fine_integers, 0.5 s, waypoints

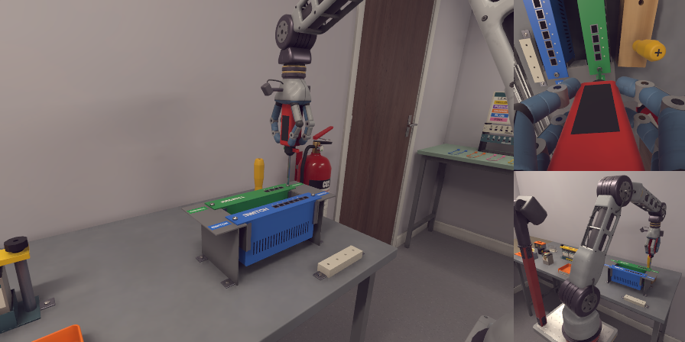R 845 -116 264, -1 -1 -100, 99 -10 -1, 35, tips 19 -26 146, 18 25 146, -18 27 146, -18 -25 146. Base. Camera 336 412 377, 74 -61 -27, -63 -78 3
84506,-11628,26394,23324,21033,-165,3465,1858,-2608,14592,1842,2458,14601,-1842,2659,14587,-1842,-2491,14608,0,0,0

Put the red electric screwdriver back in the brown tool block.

85396,-10646,28935,23327,20990,-151,1924,1876,-145,13683,2042,-615,13360,-1542,-758,13082,-1642,787,13209,0,-16,1
